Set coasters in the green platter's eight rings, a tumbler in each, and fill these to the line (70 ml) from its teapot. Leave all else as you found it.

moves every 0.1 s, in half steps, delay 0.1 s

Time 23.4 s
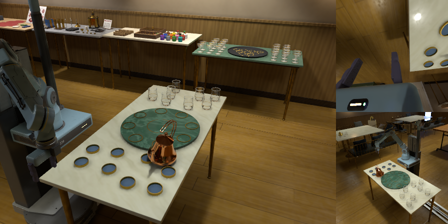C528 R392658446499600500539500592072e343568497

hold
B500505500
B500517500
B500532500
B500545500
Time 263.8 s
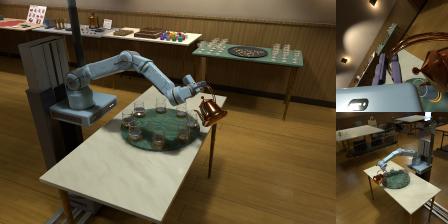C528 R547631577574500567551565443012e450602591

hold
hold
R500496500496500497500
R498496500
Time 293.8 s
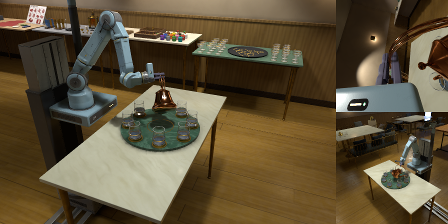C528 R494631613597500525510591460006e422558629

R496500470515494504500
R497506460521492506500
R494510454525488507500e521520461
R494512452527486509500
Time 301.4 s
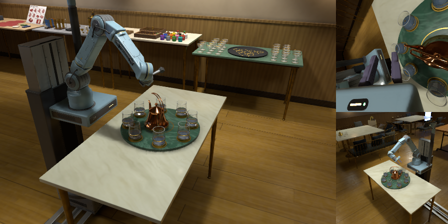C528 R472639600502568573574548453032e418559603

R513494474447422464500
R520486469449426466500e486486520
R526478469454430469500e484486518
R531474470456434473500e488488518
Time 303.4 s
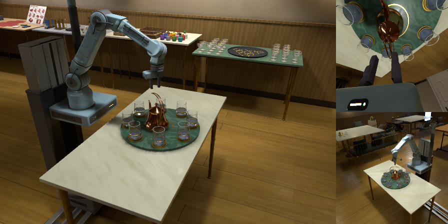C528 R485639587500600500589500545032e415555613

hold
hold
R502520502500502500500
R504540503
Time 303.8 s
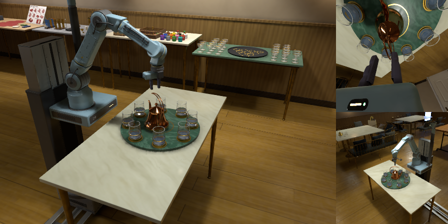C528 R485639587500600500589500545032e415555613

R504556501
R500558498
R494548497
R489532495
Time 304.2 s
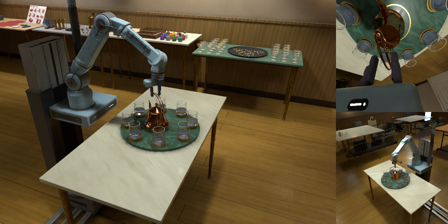C528 R485651587500600500590500544032e419558612

R489514495
hold
hold
R500500500500502500468
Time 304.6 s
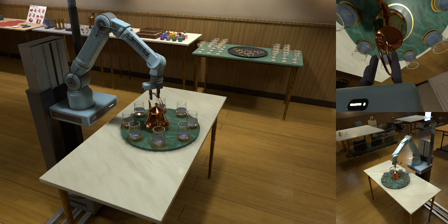C528 R484654586500600500590500544032e420559611

hold
R500500500500500500500
hold
hold
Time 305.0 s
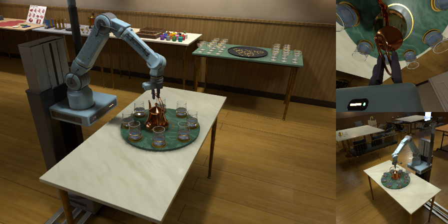C528 R484654586500600500590500544016e420559611

hold
hold
hold
R500496498
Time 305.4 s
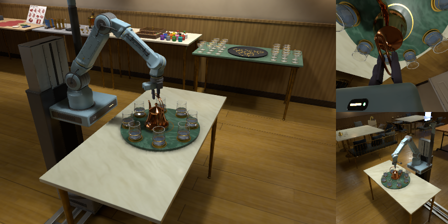C528 R484654586500600500590500544016e420559611

R500484498
R500468496500496500500
R503452492500490500500
R506442481500482500500
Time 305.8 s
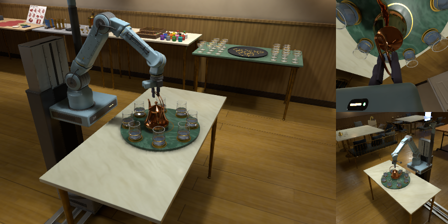C528 R484650586500600500589500545016e419558611

R507436473500474500500
R508434469500468500500
R510430465500464500500
R509430461498464498500
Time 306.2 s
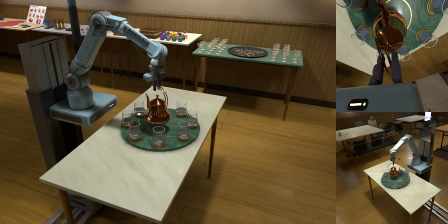C528 R486637580499600501578500563016e416556609

R509430459498464498500
R511432458500462500500
R511436454500462500500
R510438448500462500500
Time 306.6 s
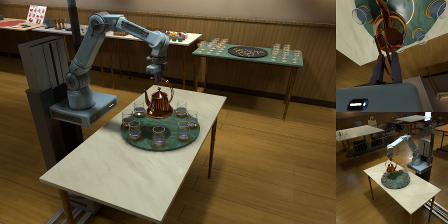C528 R488621569500600500554500584016e415558604

R509442440500462498500
R508450435500462498500
R507462423498462500500
R508474414498462500500
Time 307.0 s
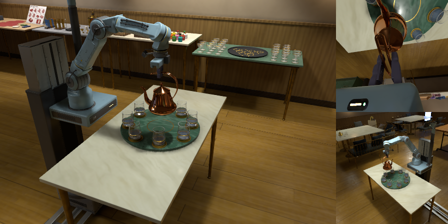C528 R490611557500600501531499595016e418561598

R506490419500462500500
R501502429500462498500
R501510441500462498500
R500514448498462500500
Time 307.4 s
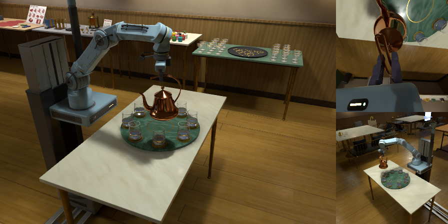C528 R491610541500600501503499600016e423571586

R498518454498462500500
R497520458500462498500
R497522460500462500500
R497524462500464500500
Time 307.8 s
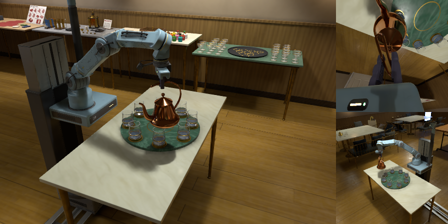C528 R491615531500600501474499597016e426578579

R498528464500462500500
R496528464500462498500
R496530466498464500500
R496534466498462500500
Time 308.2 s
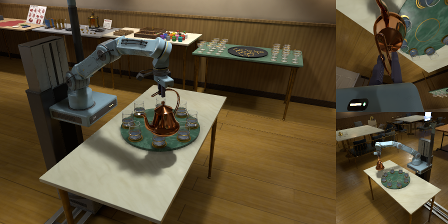C528 R490622523500600501448499586016e427585573

R496542468500462500500
R496550466500462500500
R496564466500464500500
R498576470500468498500
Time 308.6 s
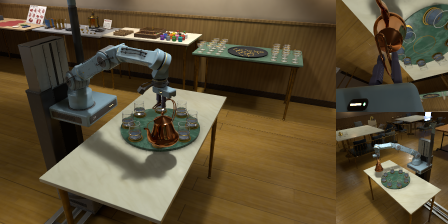C528 R489633515499600500426499567016e428591568

R497576478500476498500
R496566486500484500500
R500550496500492500500
R500532498
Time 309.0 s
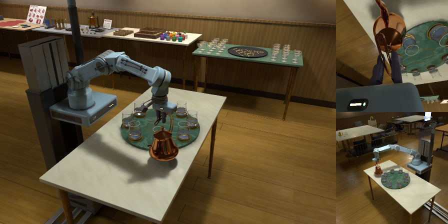C528 R489649511499600501416499554016e427596564

R498512500
R500502500
hold
hold
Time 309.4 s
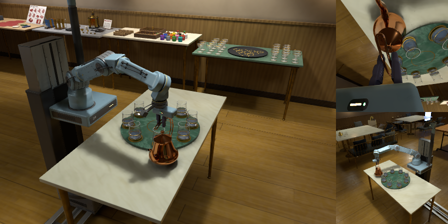C528 R489653511499600501416499554016e427596563

hold
hold
R500494502
R498494502
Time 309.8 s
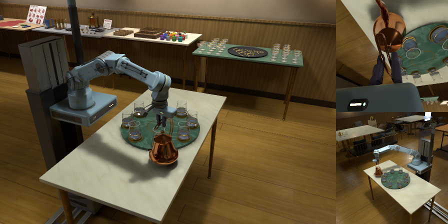C528 R489653511499600501416499554016e427597563

hold
hold
hold
R500508498496500502500
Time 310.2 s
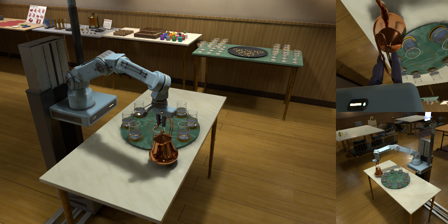C528 R489652511499600501416499554016e426596563

R501520496495500505500
R501524496e503512494
R500520498498500502500e497510492
R498514498498500500500e498504496
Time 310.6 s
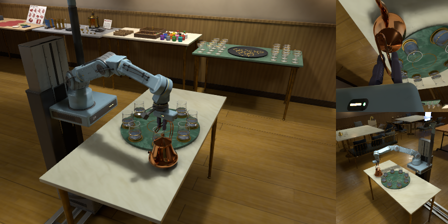C528 R489657511497600498416498554016e427598563

R500514500498500500516
R496510502
R492508503
hold
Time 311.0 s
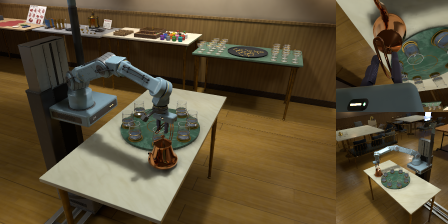C528 R488660511496600497416498554032e427598562

R498496502
R500478500
R500454502500500500509
R499430506
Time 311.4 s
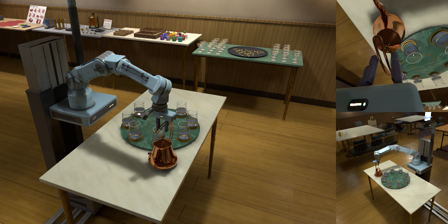C528 R488656511497600497416499554032e426597563

R492416513500500500539
R475422529
R463438541
R462454539
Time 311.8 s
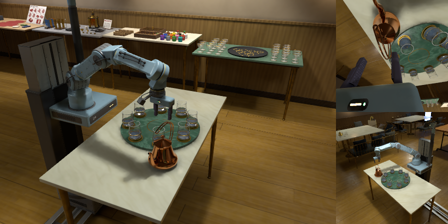C528 R485640515497600497416499554068e424588566

R473470525
R487486512
hold
hold
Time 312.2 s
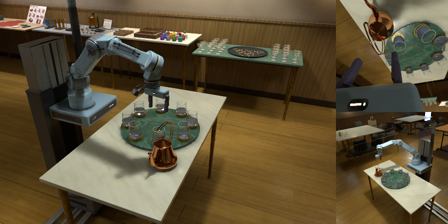C528 R480634520497600497416499554072e417578571

hold
hold
hold
R502502500
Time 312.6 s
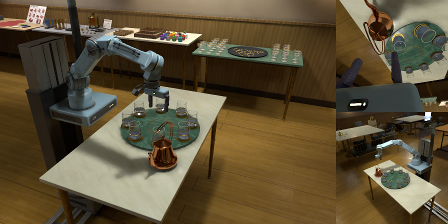C528 R480634520497600497416499554072e417578571

hold
hold
hold
hold
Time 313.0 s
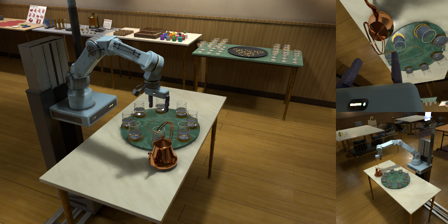C528 R480635520497600497416499554072e417578571

hold
hold
hold
hold
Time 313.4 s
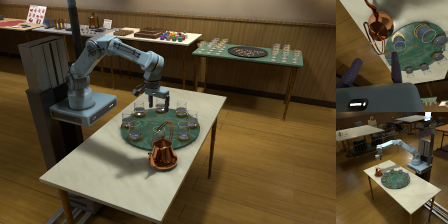C528 R480635520497600497416499554072e417578571

hold
hold
hold
hold
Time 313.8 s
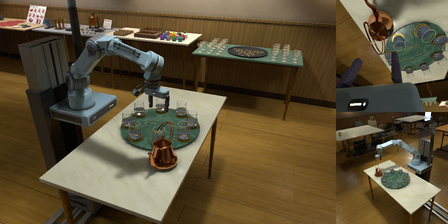C528 R480635520497600497416499554072e417578571

hold
hold
hold
hold
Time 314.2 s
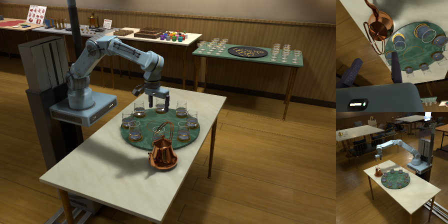C528 R480635520497600497416499554072e417578571

done
